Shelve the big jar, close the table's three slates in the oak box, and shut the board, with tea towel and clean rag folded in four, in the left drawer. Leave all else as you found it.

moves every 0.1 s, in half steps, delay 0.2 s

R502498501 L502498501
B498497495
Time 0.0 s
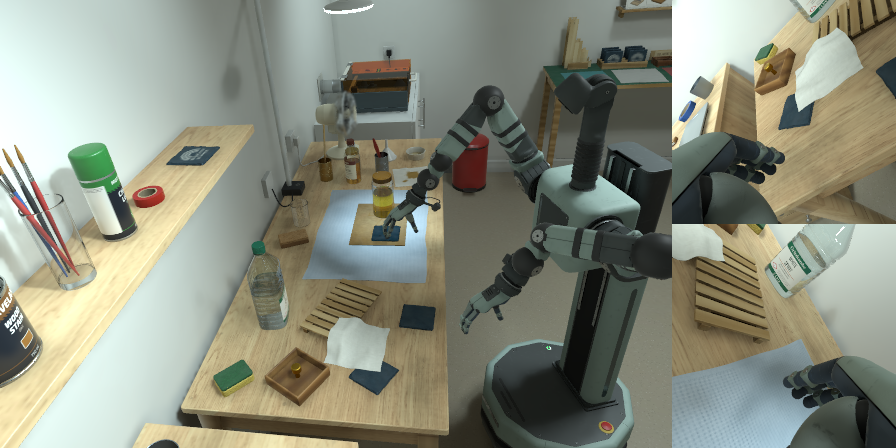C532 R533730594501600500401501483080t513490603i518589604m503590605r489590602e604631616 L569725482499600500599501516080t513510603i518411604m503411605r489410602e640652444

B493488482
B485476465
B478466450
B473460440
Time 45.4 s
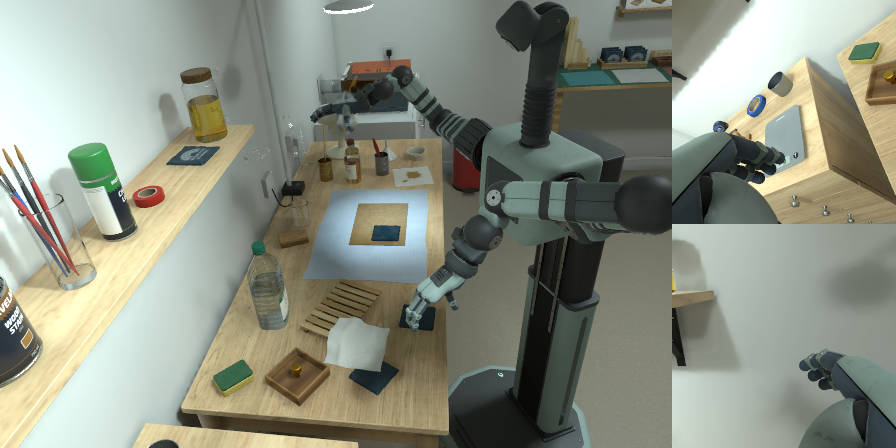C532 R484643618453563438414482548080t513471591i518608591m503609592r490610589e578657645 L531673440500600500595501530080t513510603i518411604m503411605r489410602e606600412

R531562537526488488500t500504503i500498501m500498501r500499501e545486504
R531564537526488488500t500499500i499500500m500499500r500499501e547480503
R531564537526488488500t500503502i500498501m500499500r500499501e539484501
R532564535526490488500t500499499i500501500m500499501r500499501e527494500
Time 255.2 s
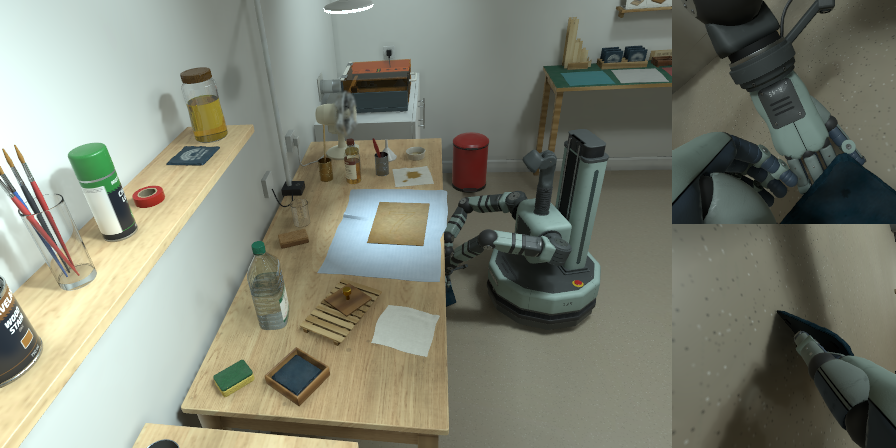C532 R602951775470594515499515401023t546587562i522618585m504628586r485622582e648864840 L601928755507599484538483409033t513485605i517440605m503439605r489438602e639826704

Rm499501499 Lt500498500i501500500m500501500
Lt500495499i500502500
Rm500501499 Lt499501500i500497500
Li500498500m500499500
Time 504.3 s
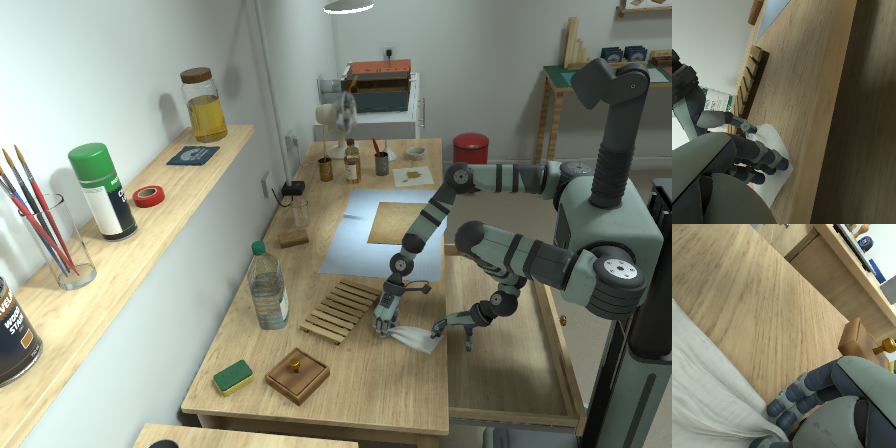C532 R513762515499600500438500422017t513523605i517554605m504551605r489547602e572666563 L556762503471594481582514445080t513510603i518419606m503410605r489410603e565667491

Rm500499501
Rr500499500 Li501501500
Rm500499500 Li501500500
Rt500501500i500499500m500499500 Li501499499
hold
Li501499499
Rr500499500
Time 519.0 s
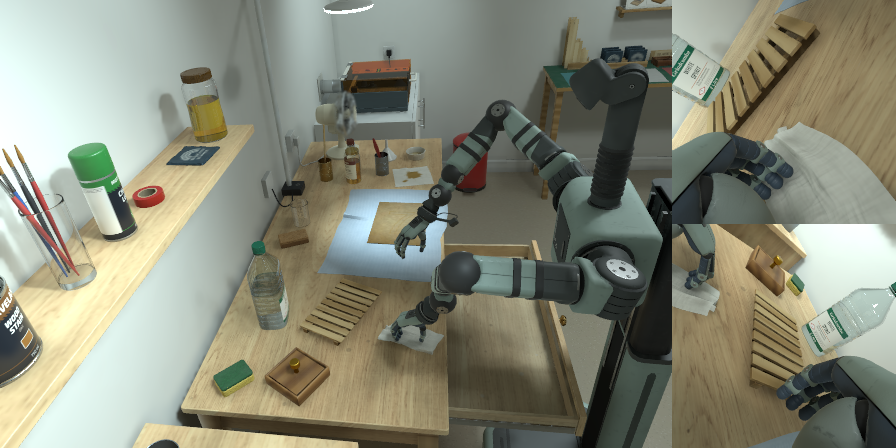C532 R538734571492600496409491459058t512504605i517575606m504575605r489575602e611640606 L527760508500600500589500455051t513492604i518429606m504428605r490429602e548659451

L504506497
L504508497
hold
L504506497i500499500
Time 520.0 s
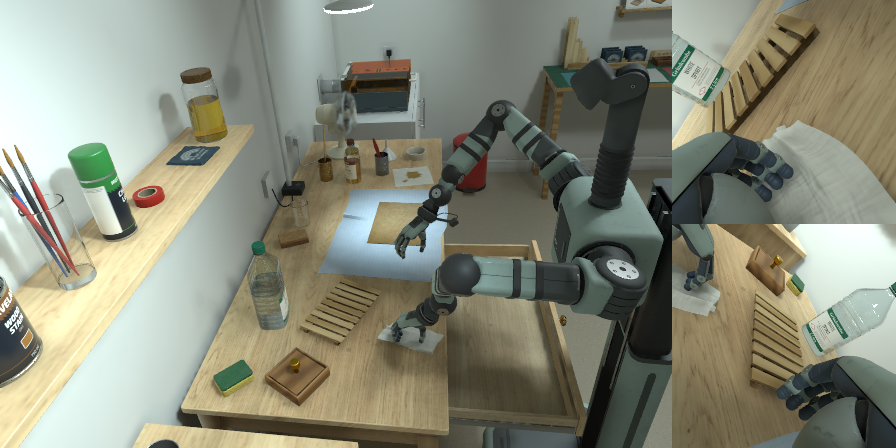C532 R538734571492600496409491459058t512504605i517575606m504575605r489575602e611640606 L527761508499600500589501455045t512488604i517432605m503430605r490433603e548660451

Lt501487497m500508499r500506500
Lt500496499i500506499m500505500
L504504495t499507503i500498501m500500501r500501500
Lt499515503i500492501m500496501r500496500
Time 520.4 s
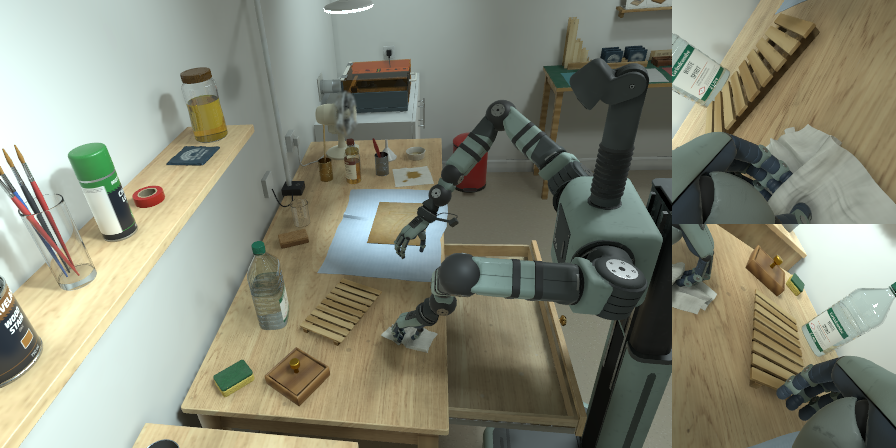C532 R538734571492600496409491459058t512504605i517575606m504575605r489575602e611640606 L526761508499600500589501455014t514469601i517444604m503439604r490439603e548660451

Lt499517503i500491502m500495502r500495500
Lt499514501i500490501m500495501
Lt500512501i500492501m500495501
Lt500509501
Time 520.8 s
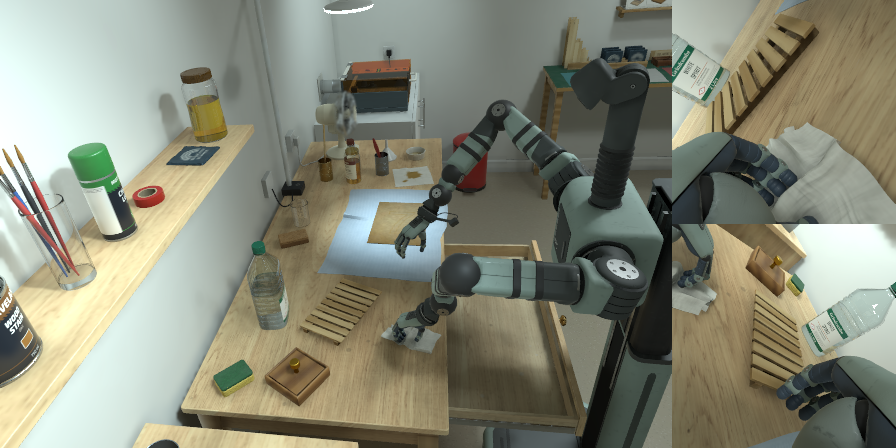C532 R538734571492600496409491459058t512504605i517575606m504575605r489575602e611640606 L527761508499600500589501455033t513483604i517437605m503436605r490435603e548660451

Li501495501
Lt500497500i501500500m500500501r500503500
Lt501488499i500505500m500503500r500505500
Lt501478496i500511498m500506499
Lt502472492i499515497m500508498
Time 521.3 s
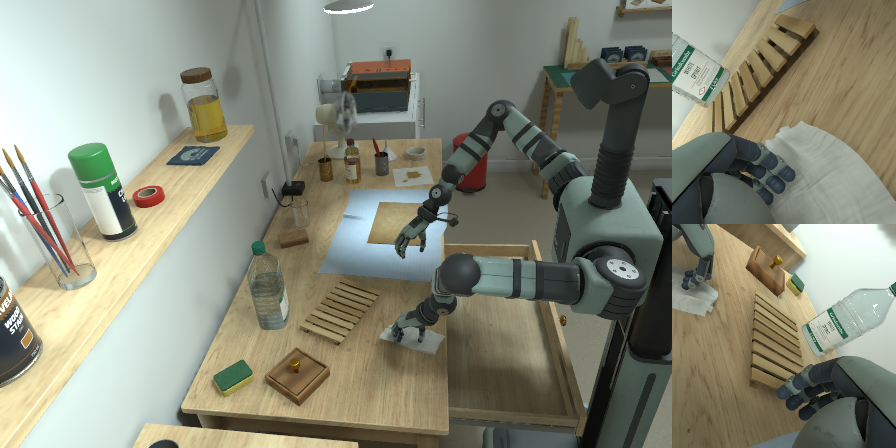C532 R538734571492600496409491459058t512504605i517575606m504575605r489575602e611640606 L527761508499600500589501455042t512489605i518434605m504434605r490436603e548660451

Lt502476492i500515496m500509498r500503500
Lt501490498i500508499m500506500r500505500
Lt500503503i500502501r500506500
L504504497t499507503i500499501r500506500
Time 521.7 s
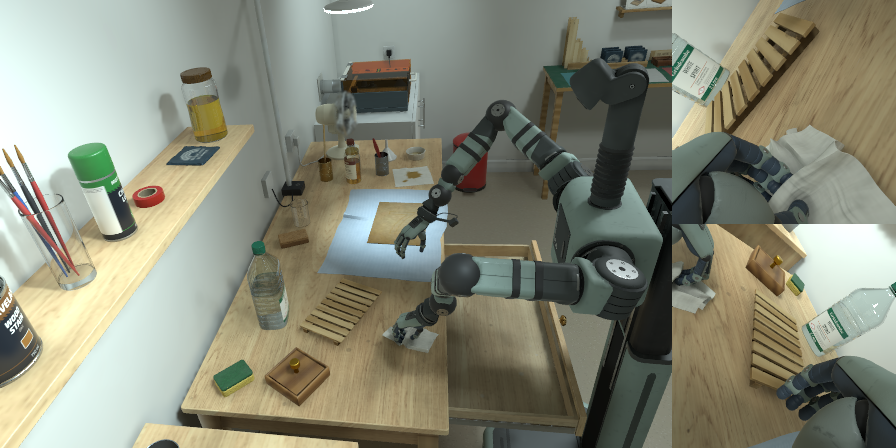C532 R538734571492600496409491459058t512504605i517575606m504575605r489575602e611640606 L526761508499600500589501455003t514461598i517448603m504443603r490440602e548660451

L504506497t499507503i500499501m500501501r500505500
Lt499506502r500504500
Lt499505502i500498501
L506508496i500497501
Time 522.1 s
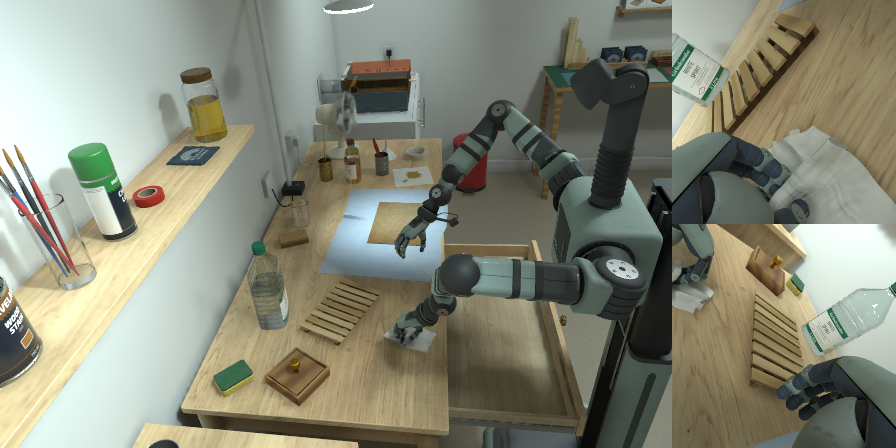C532 R538734571492600496409491459058t512504605i517575606m504575605r489575602e611640606 L526761508499600500589501455008t513468602i517449603m504445604r490447603e548660451

Lt500504501m500499501
Lt500507501i500494501m500497501r500496500
L504506495t500511502i500492502m500495502r500492500
Lt500511502i500492502r500491500
Lt500511502i500492502m500495502
Lt500509501i501493501m500495501
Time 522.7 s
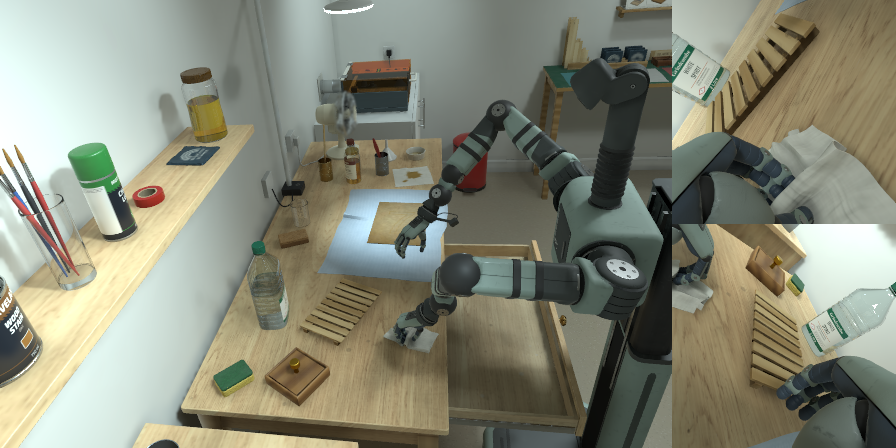C532 R538734571492600496409491459058t512504605i517575606m504575605r489575602e611640606 L527761508499600500589501455017t513474603i517446604m504444604r490444603e548660451

Lt500508501i501493501m500495501
Lt500507501i501494501m500495501
L504506497i500494501
hold
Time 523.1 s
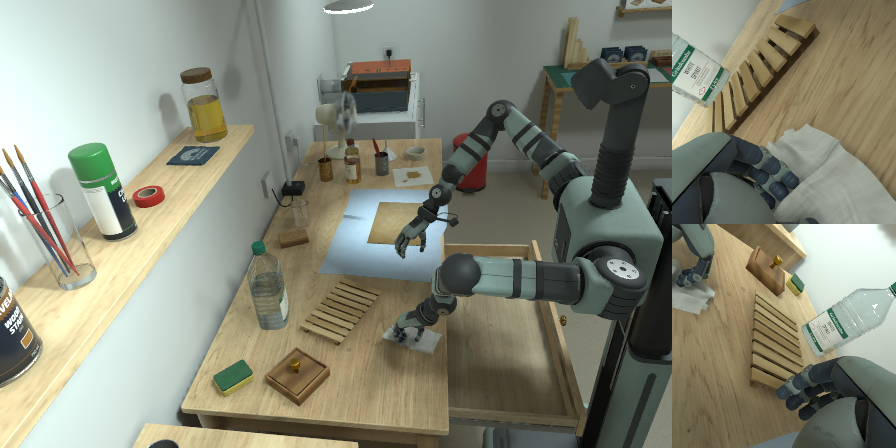C532 R538734571492600496409491459058t512504605i517575606m504575605r489575602e611640606 L527761508499600500589501455028t513481604i518441605m504440605r490439603e548660451

Lt500499500i500501500m500499500r500503499
Lt501490498i500506499m500503499r500506499
L504506495t501482496i500510498m500505499
Lt502477493i499513496m500507498r500504500
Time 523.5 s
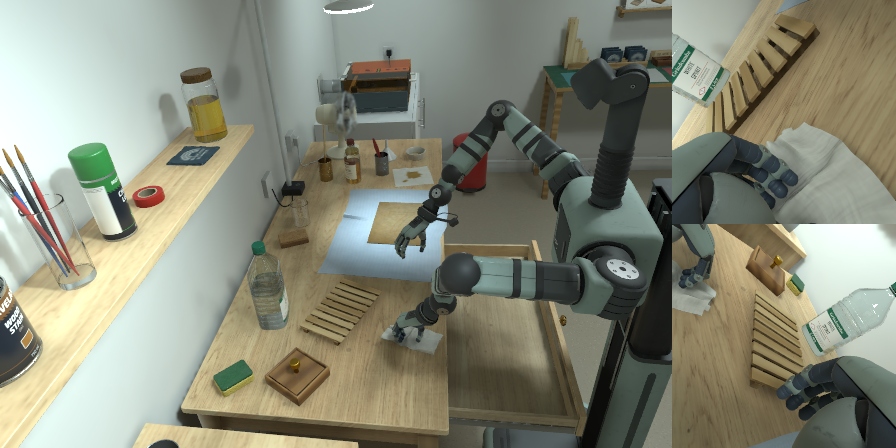C532 R538734571492600496409491459058t512504605i517575606m504575605r489575602e611640606 L527761508499600500589501455032t512483605i518439606m504439605r490440602e548660451

Lt503474490i499515495m500508498r500502500
L504504497t502484494i500510497r500503500
L504504497t501493498i500506499r500503500
Lt500498500i500504500m500501501r500504500
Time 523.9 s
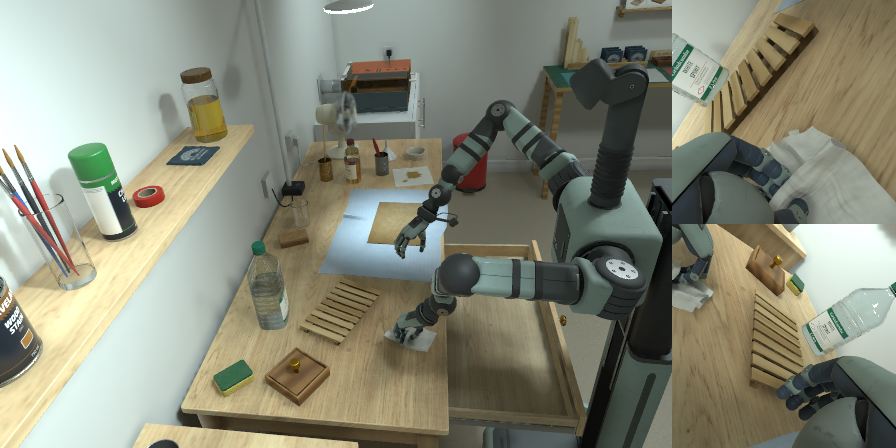C532 R538734571492600496409491459058t512504605i517575606m504575605r489575602e611640606 L527761508499600500589500455002t514463600i517450603m504447603r490446602e548660451

L504506497t499501501i500503500
Lt499503501i500502500m500500501r500503500
Lt499503502i500501501
Lt499506502i500498501m500498501r500499500
Lt499507503i500495502m500497502r500498500
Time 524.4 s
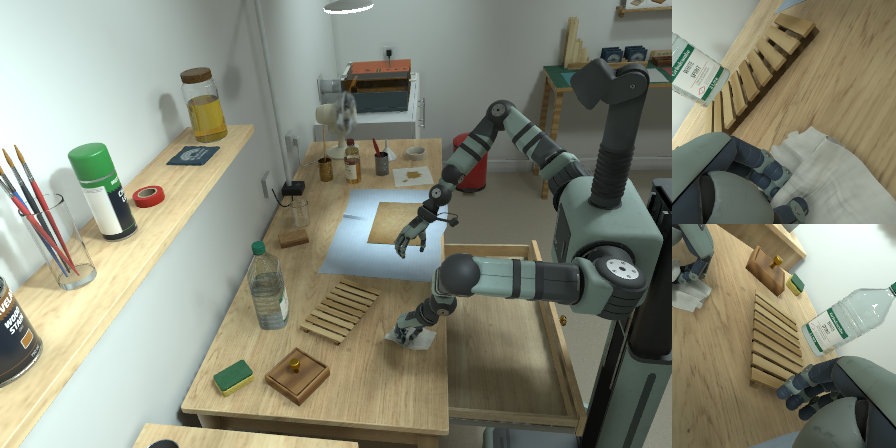C532 R538734571492600496409491459058t512504605i517575606m504575605r489575602e611640606 L526761508499600500589501455004t513466602i517451604m504448604r490451602e548660451

Lt499509503m500499502r500496500
Lt500502502i501499502m500501502r500504500
Lt500499501i501502501m500503501
L504508497t500497500i500503500m500504500
L504508497t500496500i500505500m500505500r500505500
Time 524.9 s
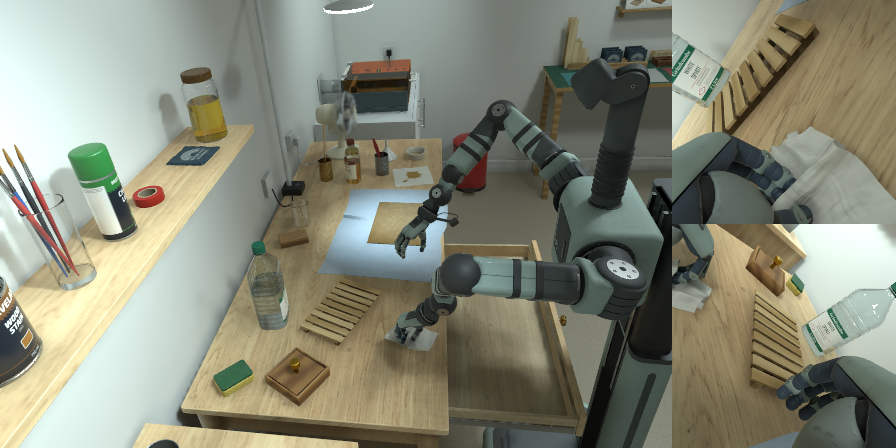C532 R538734571492600496409491459058t512504605i517575606m504575605r489575602e611640606 L527761508499600500589501455007t513469604i517450605m504448605r489450602e548660451

L504506495t500496500m500505500r500505500
Lt500496500i500504500m500505500r500505500
Lt500495500i500506499m500505500r500505500
Lt500499500i500506499m500506500r500505500
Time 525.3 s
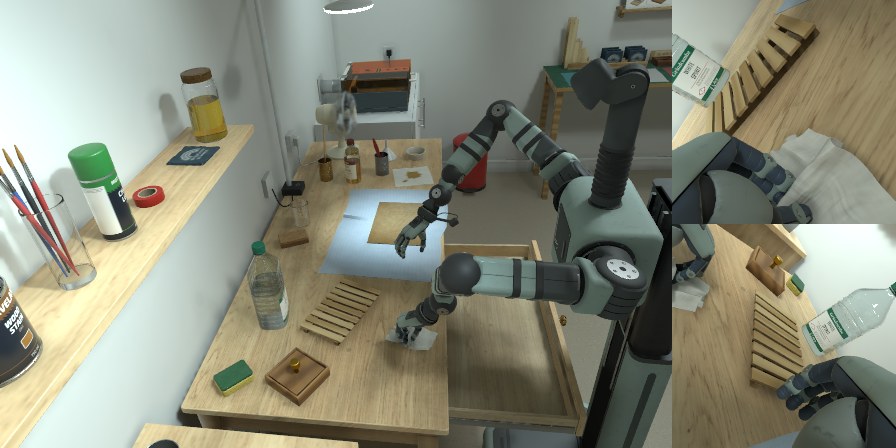C532 R538734571492600496409491459058t512504605i517575606m504575605r489575602e611640606 L527761508499600500589501455002t512468605i518454606m503453606r489456602e548659451

Li500503499m500506499
L504506495t502481493i499511496m500506497
Lt504466484i498518492m501509495
Lt506457473i497525487m501512492
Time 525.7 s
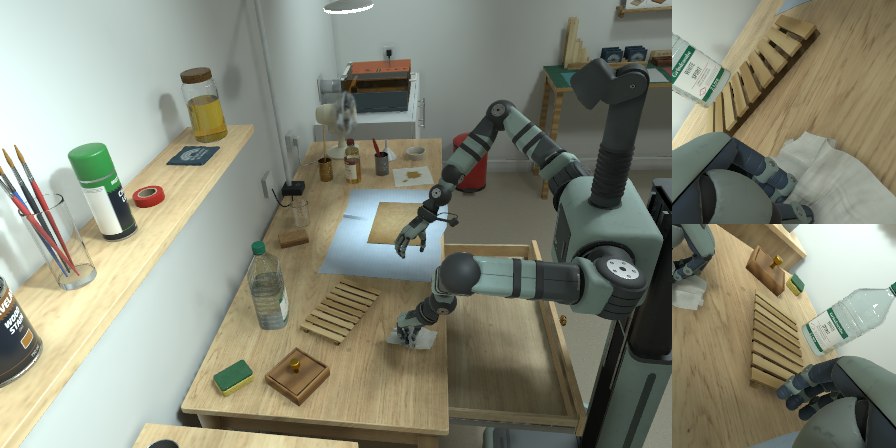C532 R538734571492600496409491459058t512504605i517575606m504575605r489575602e611640606 L527760508499600500589501455001t512469606i518456606m503456606r489461603e548659451

L502506496
hold
hold
Li497525486
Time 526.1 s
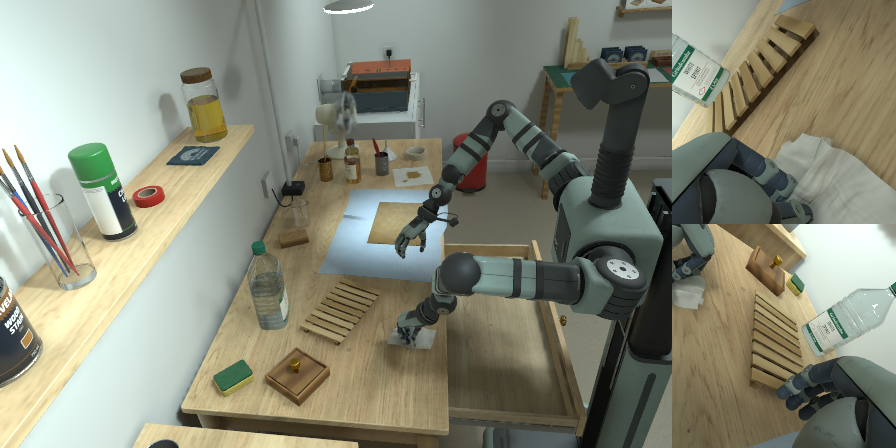C532 R538734571492600496409491459058t512504605i517575606m504575605r489575602e611640606 L527760508499600500589501455000t512468605i518456606m505455606r489461603e548659451

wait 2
L502496496
L502490496
L501486498502498501500
L504482497
L504480497
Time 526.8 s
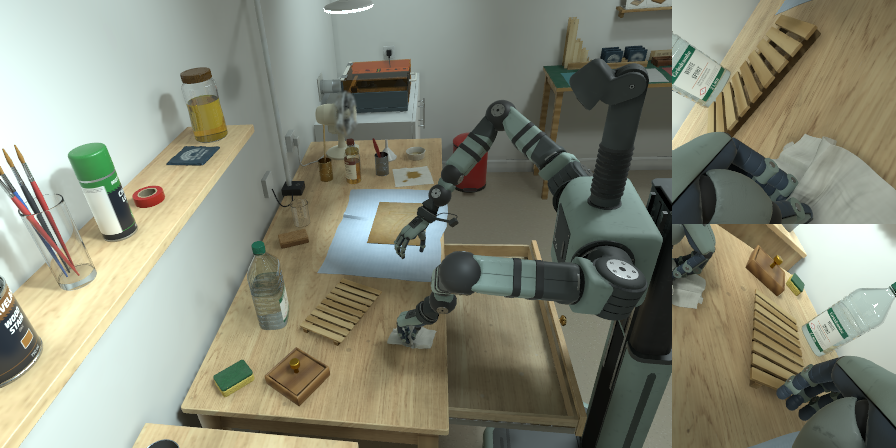C532 R538734571492600496409491459058t512504605i517575606m504575605r489575602e611640606 L527759508500600500589501455000t513468605i518456606m505455606r489461603e549658451

L501478498
L501476498500502500500
L504472495500504500500
L505460494500506500500
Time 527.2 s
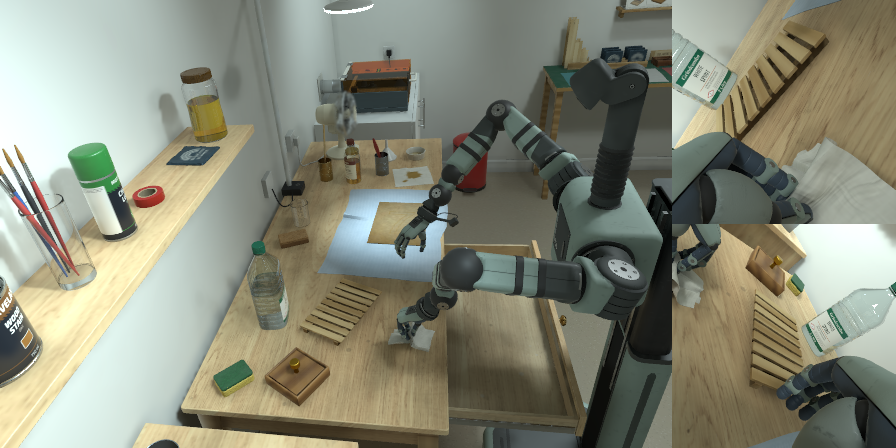C532 R538734571492600496409491459058t512504605i517575606m504575605r489575602e612640606 L527754508499600501589501455000t513468605i518456606m505455606r489461602e549654450

L505452494500508500500
L506446492498510499500
L506448492498510499500
L505456494500508500500
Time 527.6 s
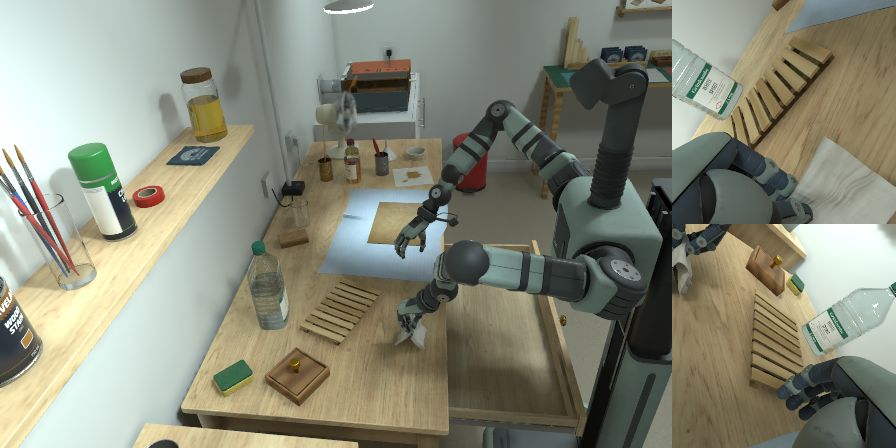C532 R538734571492600496409491459058t512504605i517575606m504575605r489575602e612640606 L528745507500600500587500450000t513468605i518456606m505455606r489461602e551646446

L504470495
L504484497501502498500
hold
hold
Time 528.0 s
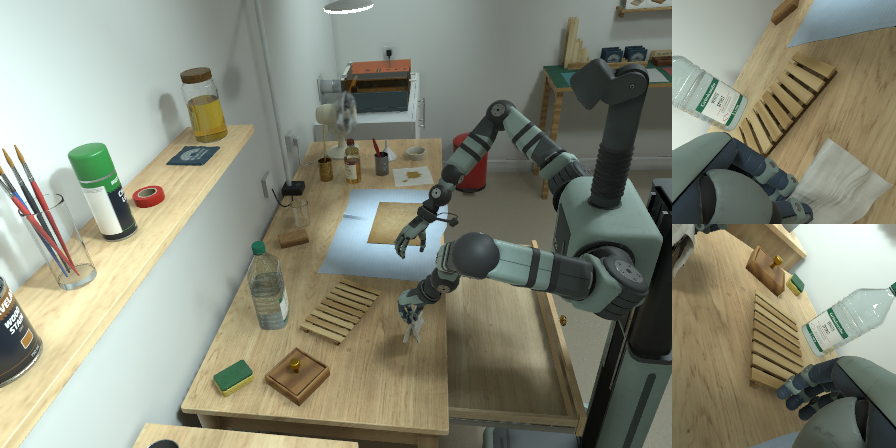C532 R538734571492600496409491459058t512504605i517575606m504575605r489575602e611640606 L528738506500600500584500446000t513468605i518456606m505455606r489461602e553641442

hold
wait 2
L499500497
hold
hold
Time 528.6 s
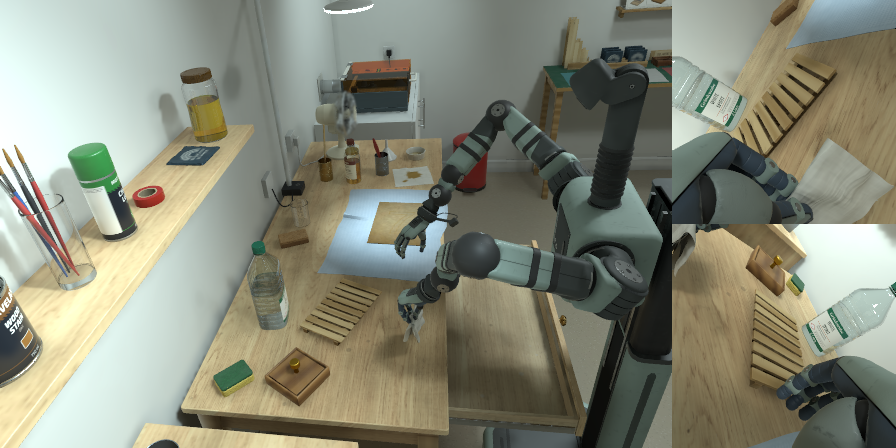C532 R538734571492600496409491459058t512504605i517575606m504575605r489575602e611640606 L528738506500600500584500446000t513468605i518456606m505455606r489461602e553641442

hold
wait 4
L512498493498506499500e499504488
L523498484498514499500
L534500476497522496500
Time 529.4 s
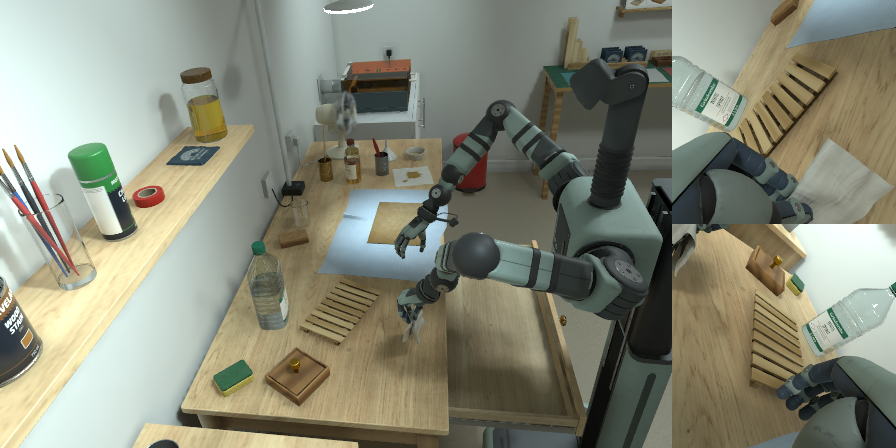C532 R538734571492600496409491459058t512504605i517575606m504575605r489575602e612640606 L528738506500600500584500446000t513468605i518456606m505455606r489461602e553642441

L543502470495528496500
L547502467495530496500
L546500469495530496500
L545500471495530496500
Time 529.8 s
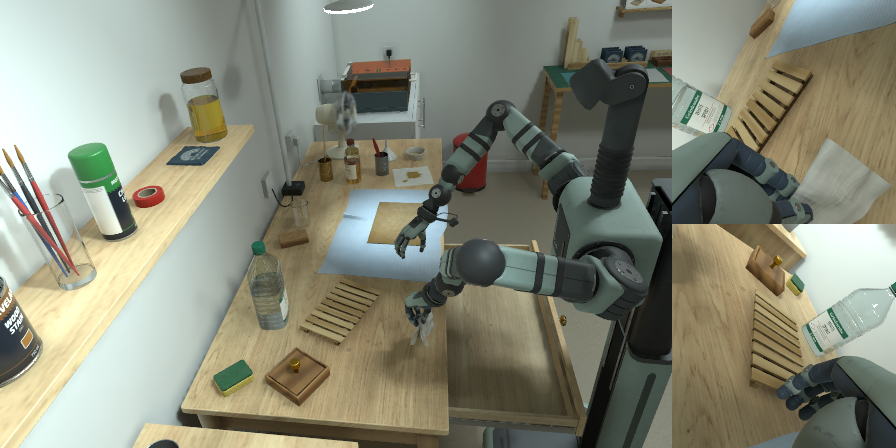C532 R538734571492600496409491459058t512504605i517575606m504575605r489575602e612640606 L536738501502600496573496432000t513468605i518456606m505455606r489461602e554641433

L547502472495530493500
L548502470495530493500
L546502469495530496500
L545510471493530497500
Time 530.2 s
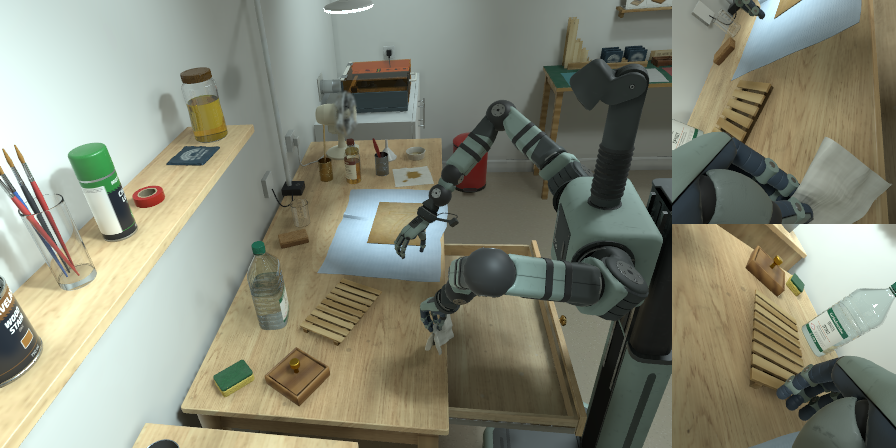C532 R538734571492600496409491459058t512504605i517575606m504575605r489575602e612640606 L546739494505600492556490418000t513468605i518456606m505455606r489461602e556640425

L542516473488528497500
L540520477487528496500e495508502
L540520477487528496500
L540520477488528497500
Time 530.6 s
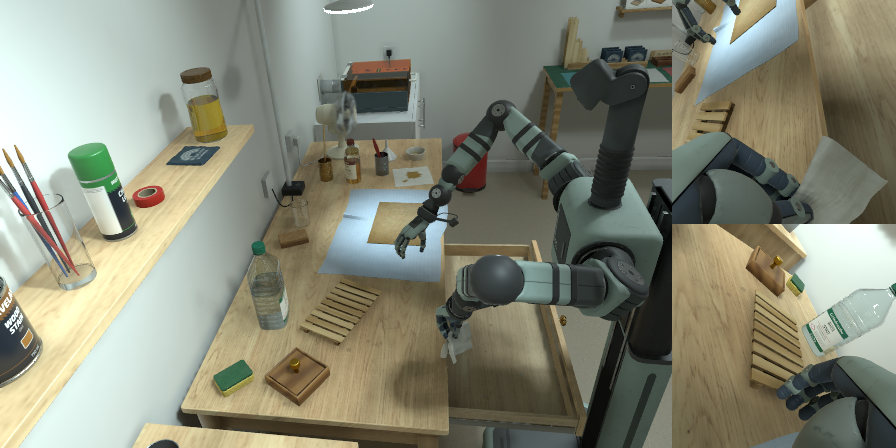C532 R538734571492600496409491459058t512504605i517575606m504575605r489575602e611640606 L555742488505599484536483408000t513468605i518456606m505456606r489461602e556641423

L543520476487528498500
L543520476487528498500
L540520477487528498500
L541522475487528496500
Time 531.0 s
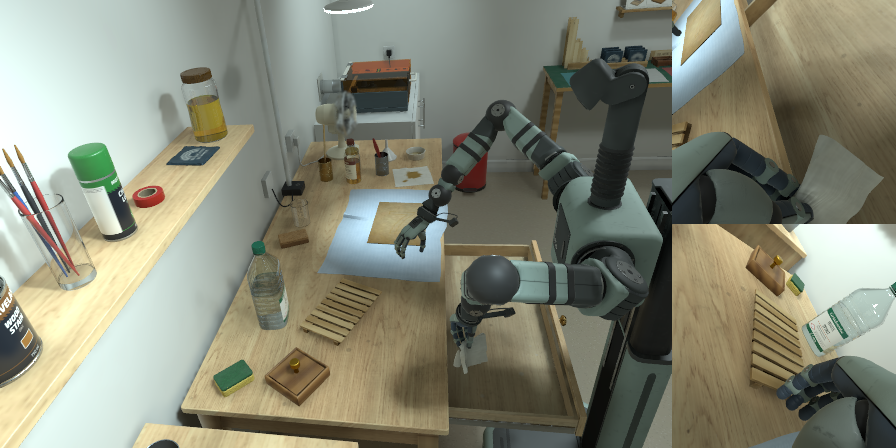C532 R538734571492600496409491459058t512504605i517575606m504575605r489575602e611640606 L563746483502596474516474405000t513468605i518456606m505456606r489461602e555642426

L541524475487528496500
L535534477483524498500
L528548478479518501500
L522562477477514502500
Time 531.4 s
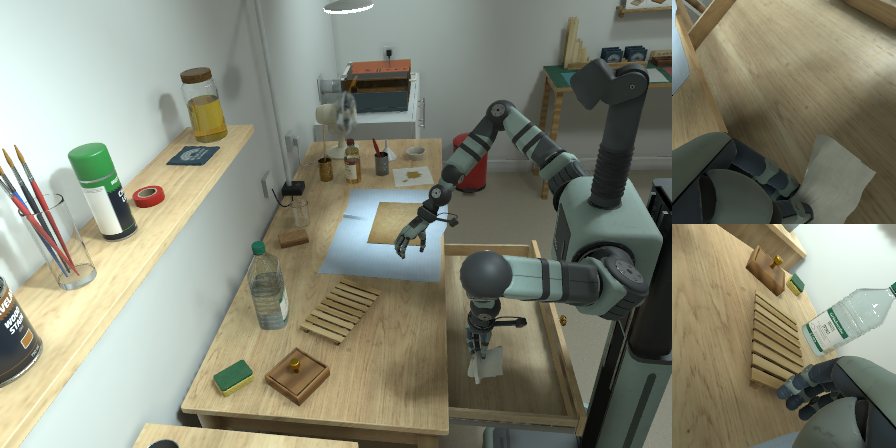C532 R538734571492600496409491459058t512504605i517575606m504575605r489575602e611640606 L572751477498593464495464407000t513468605i518456606m505456606r489461602e553644433

L515568478474512503500
L510558483479510503500
L509542486483506503500e494542546
L506522492
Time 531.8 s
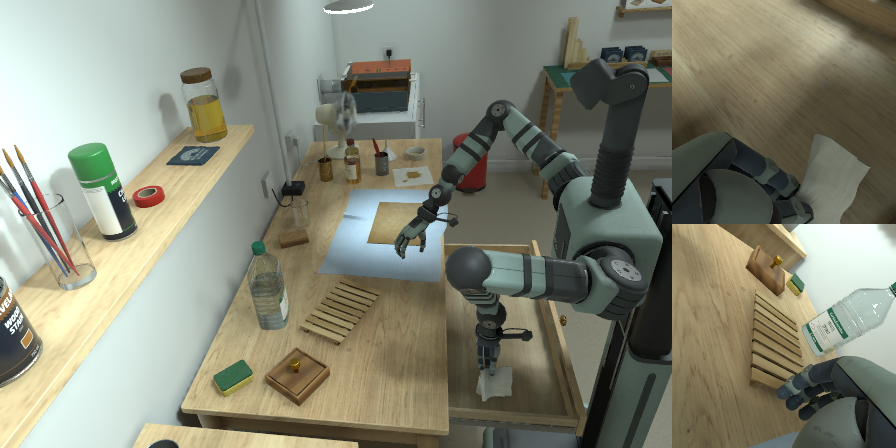C532 R538734571492600496409491459058t512504605i517575606m504575605r489575602e611640606 L575765472491585448486447416000t513468605i518456606m505456606r489461602e549654449

hold
L502500496
hold
hold
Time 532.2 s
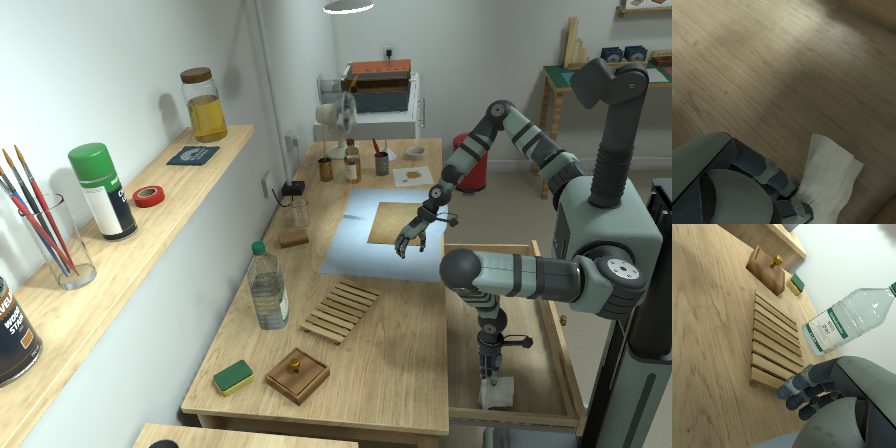C532 R538734571492600496409491459058t512504605i517575606m504575605r489575602e611639606 L576769471490582444485443419000t513468605i518456606m505456606r489461602e549657451

hold
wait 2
L502508501497502501500
L503516508
L504518520496500500500
